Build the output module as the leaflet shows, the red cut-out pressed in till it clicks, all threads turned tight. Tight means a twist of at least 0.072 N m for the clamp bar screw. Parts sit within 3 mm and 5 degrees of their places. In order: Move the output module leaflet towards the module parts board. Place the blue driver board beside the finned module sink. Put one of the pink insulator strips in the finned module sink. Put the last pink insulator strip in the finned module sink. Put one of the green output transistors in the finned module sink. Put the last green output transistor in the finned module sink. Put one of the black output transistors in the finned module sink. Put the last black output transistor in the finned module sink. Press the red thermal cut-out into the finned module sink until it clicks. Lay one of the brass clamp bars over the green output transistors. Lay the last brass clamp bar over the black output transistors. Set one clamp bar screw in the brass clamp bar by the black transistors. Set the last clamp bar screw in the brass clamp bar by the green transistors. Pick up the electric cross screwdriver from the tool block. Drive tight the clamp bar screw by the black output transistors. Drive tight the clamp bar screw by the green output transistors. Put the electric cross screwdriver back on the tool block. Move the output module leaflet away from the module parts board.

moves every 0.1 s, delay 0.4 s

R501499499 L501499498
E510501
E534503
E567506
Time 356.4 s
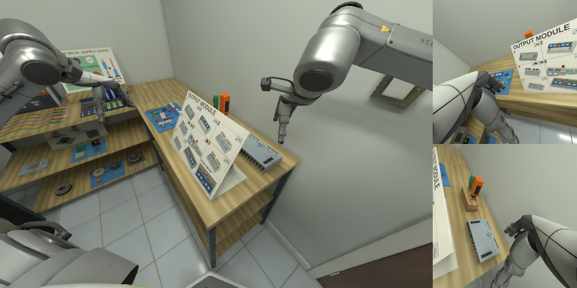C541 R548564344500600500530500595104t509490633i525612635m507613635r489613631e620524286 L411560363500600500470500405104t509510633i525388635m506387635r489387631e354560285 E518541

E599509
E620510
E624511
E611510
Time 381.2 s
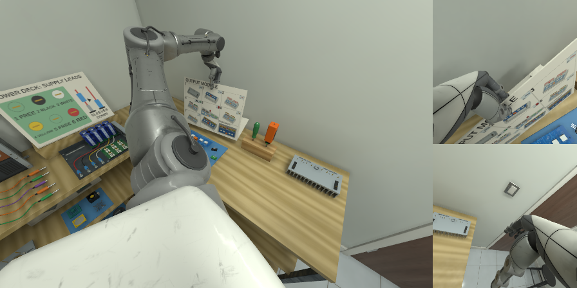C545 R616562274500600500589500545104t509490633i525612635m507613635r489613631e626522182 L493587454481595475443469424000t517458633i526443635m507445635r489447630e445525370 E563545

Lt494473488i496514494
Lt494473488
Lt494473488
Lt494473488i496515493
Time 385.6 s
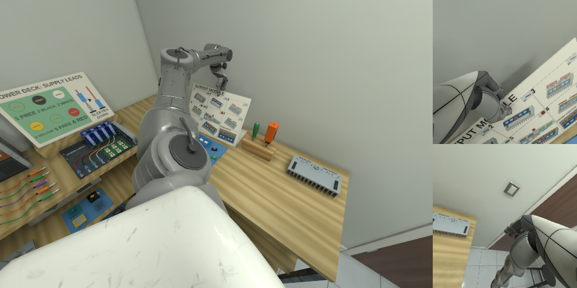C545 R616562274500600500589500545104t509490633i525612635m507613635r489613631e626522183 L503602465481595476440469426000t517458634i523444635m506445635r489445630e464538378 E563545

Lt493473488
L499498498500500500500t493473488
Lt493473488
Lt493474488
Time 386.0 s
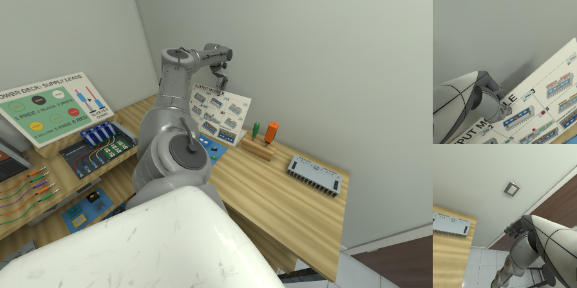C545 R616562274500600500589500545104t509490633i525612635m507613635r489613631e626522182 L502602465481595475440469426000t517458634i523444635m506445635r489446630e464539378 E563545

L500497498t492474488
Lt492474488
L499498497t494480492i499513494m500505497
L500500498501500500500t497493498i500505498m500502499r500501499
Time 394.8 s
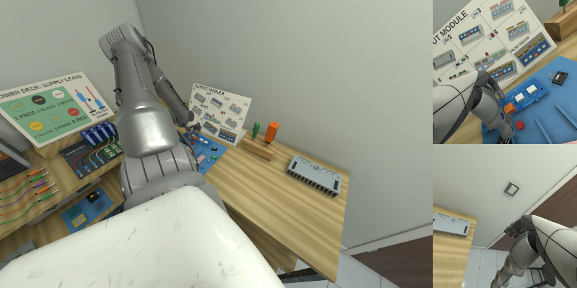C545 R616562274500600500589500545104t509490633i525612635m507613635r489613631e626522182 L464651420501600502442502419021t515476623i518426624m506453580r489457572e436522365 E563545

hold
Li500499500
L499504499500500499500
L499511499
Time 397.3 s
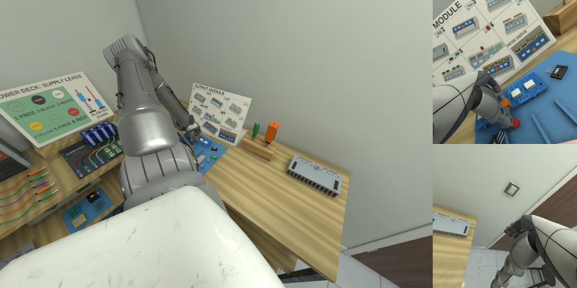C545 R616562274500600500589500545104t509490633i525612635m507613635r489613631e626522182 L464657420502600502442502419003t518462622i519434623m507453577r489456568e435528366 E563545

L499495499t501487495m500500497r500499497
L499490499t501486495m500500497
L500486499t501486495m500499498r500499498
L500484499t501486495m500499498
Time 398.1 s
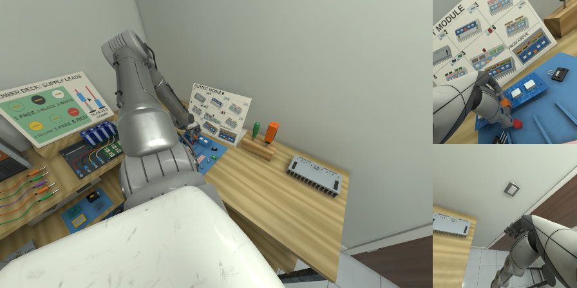C545 R616562274500600500589500545104t509490633i525612635m507613635r489613631e626522182 L464654420502600502442502419003t518462622i520434624m507453569r489455561e435525366 E563545

L504486498493500499500t501486495
L504486499494500499500t501486495
L505486498493500499500t501486495e492498496
L508487495492500499500e494499497
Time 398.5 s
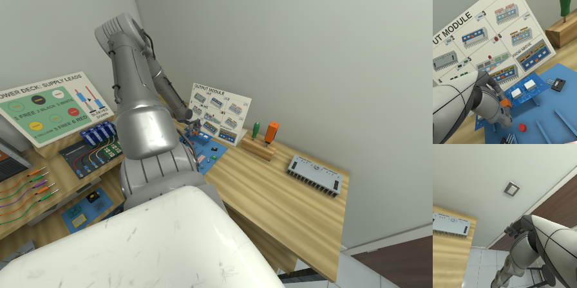C545 R616562274500600500589500545104t509490633i525612635m507613635r489613631e626522182 L465645420502600493442495419003t518462622i520434624m507452568r489454560e437517363 E563545

L512488492492501499500
L511489490491500499500
L515488488490500499500
L522488485491500499500
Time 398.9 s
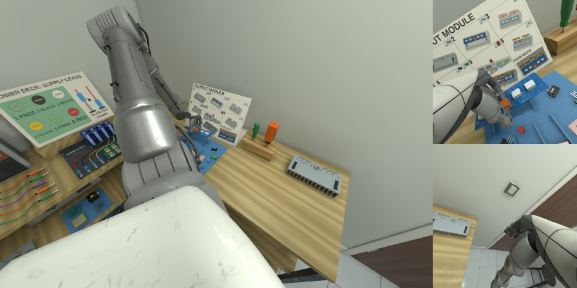C545 R616562274500600500589500545104t509490633i525612635m507613635r489613631e626522182 L467639419503598482442487420003t518462622i520434624m507452568r489453560e435514361 E563545

L529490481493500499500
L536493477496500499500
L539496475500500499500
L536497476504501500500
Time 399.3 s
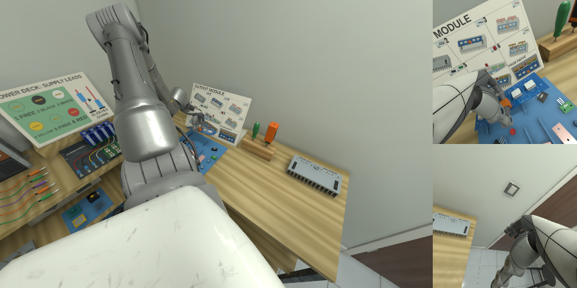C545 R616562274500600500589500545104t509490633i525612635m507613635r489613631e626522182 L472634416503595470441477422003t518462622i520434624m507452568r489453560e437512361 E563545

L532497478506501500500
L533498477508500500500
L538499474509500500500e486517502
L544499470511501499500e498517507
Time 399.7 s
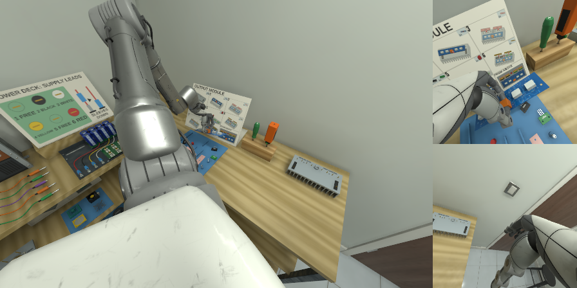C545 R616562274500600500589500545104t509490633i525612635m507613635r489613631e626522182 L487632407503593464441473424003t518462622i520434624m507452568r489453560e439510361 E563545

L544498471511501499500e504517510
L542499471510500500500
L542498471510500500500
L541499471510500500500
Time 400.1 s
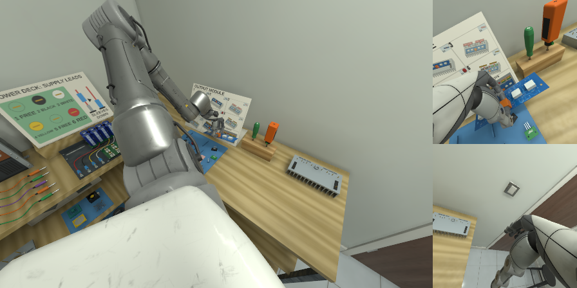C545 R616562274500600500589500545104t509490633i525612635m507613635r489613631e626522182 L502632398502597474441481421003t518462622i520434624m507452568r489453560e434513361 E563545

L540500472510500500500
L540500472508500500500
L541500472
L541500472502501500500
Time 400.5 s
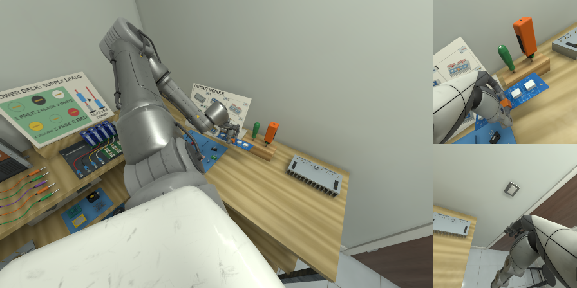C545 R616562274500600500589500545104t509490633i525612635m507613635r489613631e626522182 L521632387502599490441493420003t518462622i520434624m507452568r489453560e437523366 E563545

L541500472501501500500e537542513
L541500472e542539510
L541500472e545537507
L541501472
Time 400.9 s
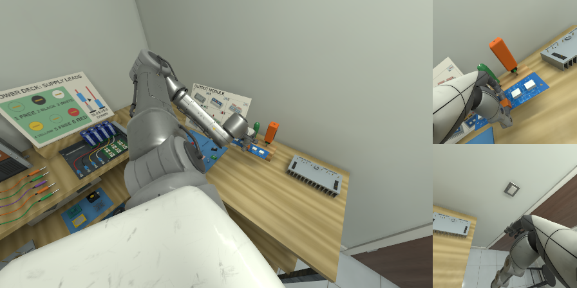C545 R616562274500600500589500545104t509490633i525612635m507613635r489613631e626522182 L539632375502600501441502419003t518462622i520434624m507452568r489453560e445542373 E563545

L541501473
L542500475
L542500477
L544500479e551520492
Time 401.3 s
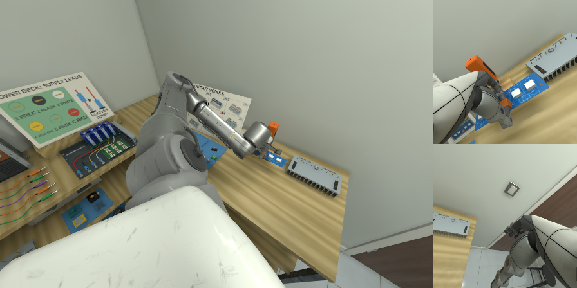C545 R616562274500600500589500545104t509490633i525612635m507613635r489613631e626522183 L557633364502600501440502420003t518462622i520434624m507452568r489453560e462559378 E563545

L545501481e550516490
L546500485e548513488
L546501489e545511486
L547502492e543509485
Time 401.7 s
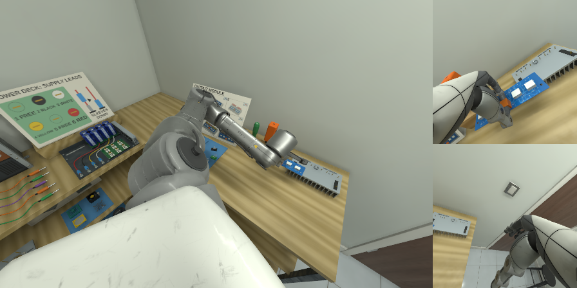C545 R616562274500600500589500545104t509490633i525612635m507613635r489613631e626522183 L575634354502600501440502420003t518462622i520434624m507452568r489453560e482572377 E563545

L547503495500501499500
L541507496
L532511497
L519514498501500499500
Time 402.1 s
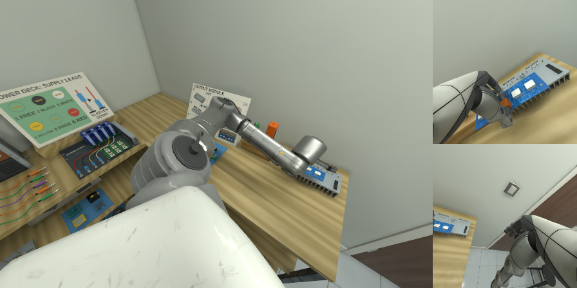C545 R616562274500600500589500545104t509490633i525612635m507613635r489613631e625522183 L595635347501600501440502420003t518462622i520434624m507452568r489453560e502578372 E563545

L507513499
L500510500
hold
hold
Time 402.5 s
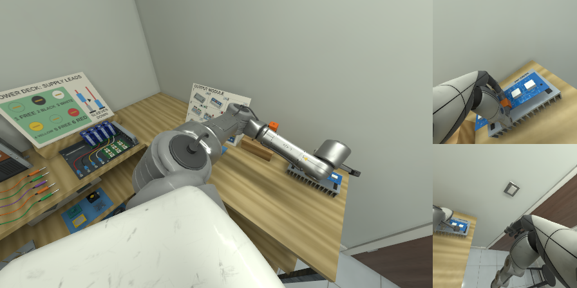C545 R616562274500600500589500545104t509490633i525612635m507613635r489613631e625522183 L613638346501600501440501420003t518462622i520434624m507452568r489453560e517581366 E563545

hold
hold
hold
hold
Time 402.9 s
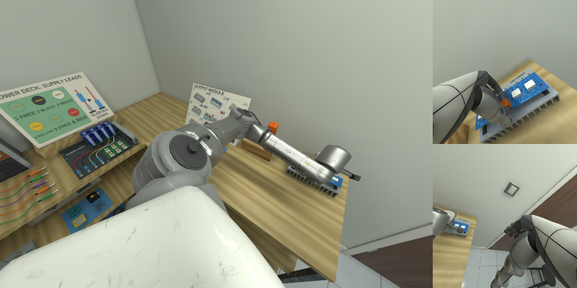C545 R615562274500600500589500545104t509490633i525612635m507613635r489613631e625522183 L615643345502600502440502420003t518462622i520434624m507452568r489453560e519584364 E563545

L499499500
hold
L499499500
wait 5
L499502497501497501500
L498504495502494502500
L499504496
L500502498e505500497
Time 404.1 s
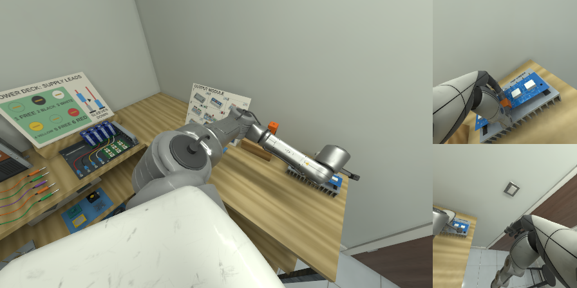C545 R616562274500600500589500545104t509490633i525612635m507613635r489613631e625522183 L615643346502600502440502420003t518462622i520434624m507452568r489453560e518584364 E563545

L499502499e502499499
L499501500e502500499
L499502500
L499501499
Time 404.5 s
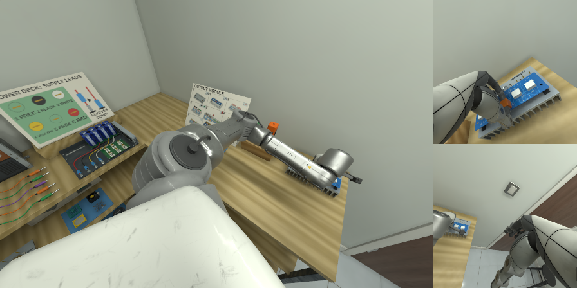C545 R616562274500600500589500545104t509490633i525612635m507613635r489613631e625522183 L615645345500600503444503417003t518462622i520434624m507452568r489453560e520585362 E563545

L499502499
L499502499
L499502499
L499501499
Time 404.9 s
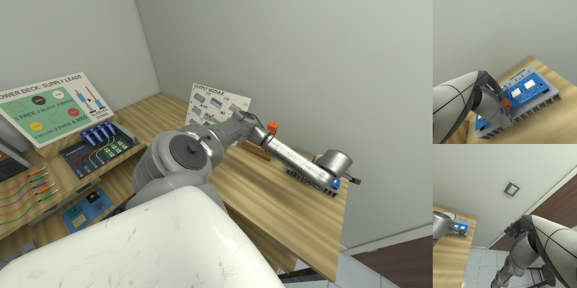C545 R616562274500600500589500545104t509490633i525612635m507613635r489613631e625522183 L615646345500600503444503417003t518462622i520434624m507452568r489453560e521585362 E563545

L499502499
L499502499
L499502499
L499502499
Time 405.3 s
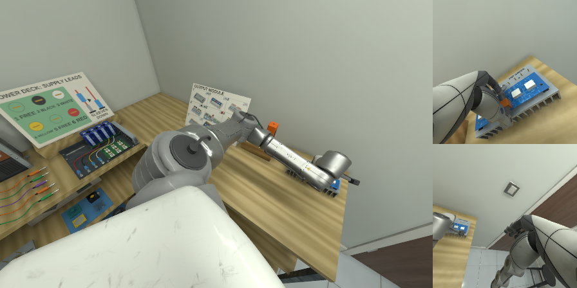C545 R616562274500600500589500545104t509490633i525612635m507613635r489613631e625522183 L615647345500600503444503417003t518462622i520434624m507452568r489453560e520586362 E563545

hold
Lt504486495i501513494
hold
hold
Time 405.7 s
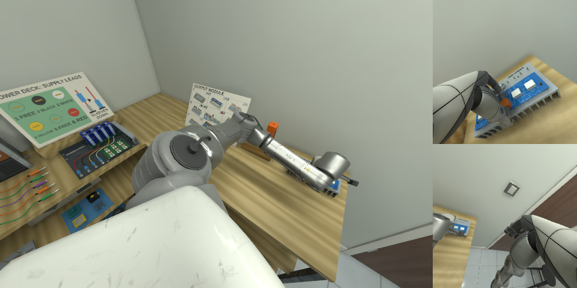C545 R616562274500600500589500545104t509490633i525612635m507613635r489613631e625522183 L615649345500600503444503417003t518462622i520434624m507452568r489453560e520587361 E563545

Lt502493498i501507498
Lt500499500i501500500
Lt500501500
Li500499500
Lt500501500
Lt500501500i500499500
Lt499505499i500496499m500500501
Lt499509499i499492499m500501506r500502505
Lt499507500i499495500
Li499499500m500500507r500501506
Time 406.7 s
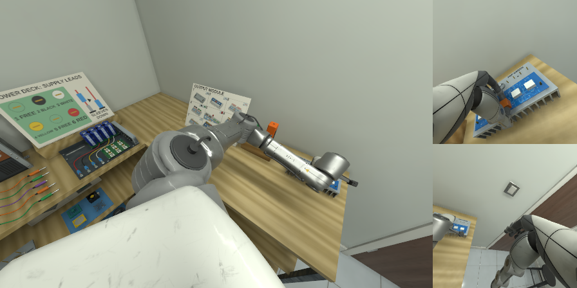C545 R616562274500600500589500545104t509490633i525612635m507613635r489613631e625522183 L615649345500600503444503417006t517464623i519432624m507452568r489453560e520587361 E563545

Lm500500506r500501506
Lm500500505
Li500501500m500500503r500501503
Lm500500502
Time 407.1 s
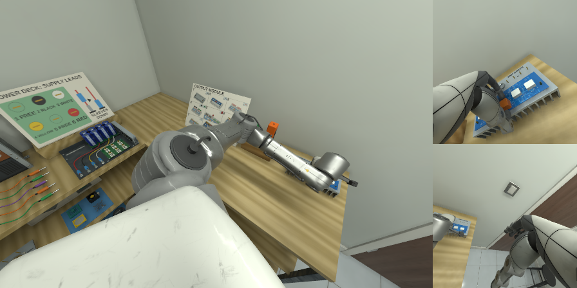C545 R616562274500600500589500545104t509490633i525612635m507613635r489613631e625522183 L615649345500600503444503417017t516471622i518425623m507453573r489455564e520587361 E563545

L500496500
L499492500r500500501
L499487499
L499483499
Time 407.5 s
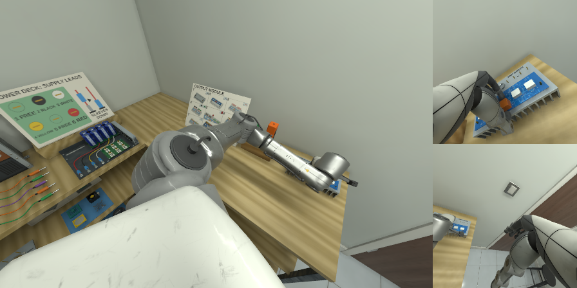C545 R616562274500600500589500545104t509490633i525612635m507613635r489613631e625522183 L615649345500600503444503417017t516472622i518426623m507453579r489456570e520587361 E563545

L499481499
L499481499e503489503
L500485499
hold
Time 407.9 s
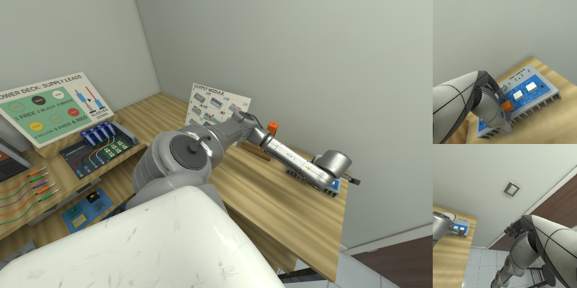C545 R616562274500600500589500545104t509490633i525612635m507613635r489613631e625522183 L615645345500600503444503417017t516472622i518427623m507453580r489456571e520586362 E563545

L499498499
hold
hold
Le500511495
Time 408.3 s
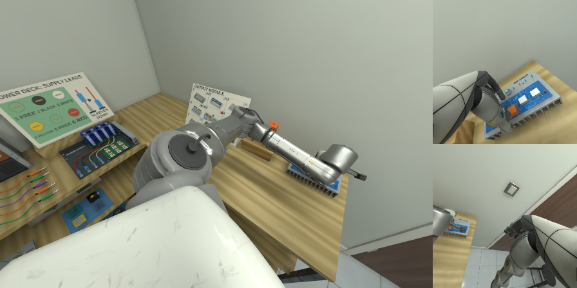C545 R616562274500600500589500545104t509490633i525612635m507613635r489613631e625522183 L615639345500600503444503417017t516472622i518427623m507453580r489456571e521582363 E563545

Le496530488
Le494543481
Le495547475
Le497546471
Le499543467
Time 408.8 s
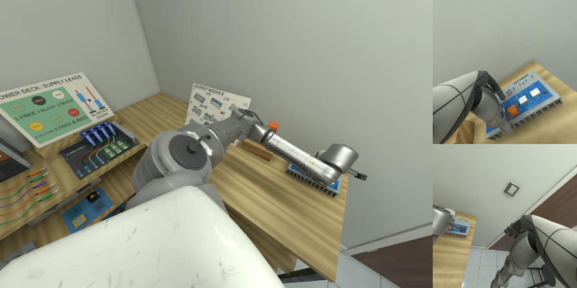C545 R616562274500600500589500545104t509490633i525612635m507613635r489613631e625522183 L615639345500600503444503417017t516472622i518427623m507453580r489456571e520584363 E563545

Le501540464
Le503537461
Le505533459
L499500500e505520472
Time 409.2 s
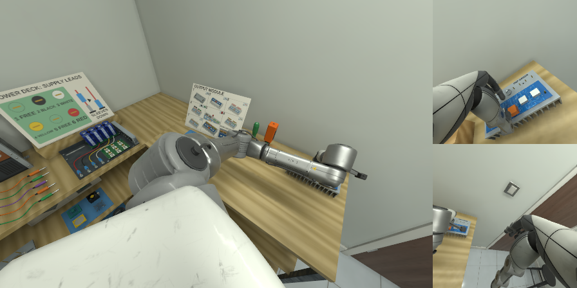C545 R616562274500600500589500545104t509490633i525612635m507613635r489613631e625522183 L615639345500600503444502417017t516472622i518427623m507453580r489456571e518602353 E563545

Le503507488
hold
hold
hold
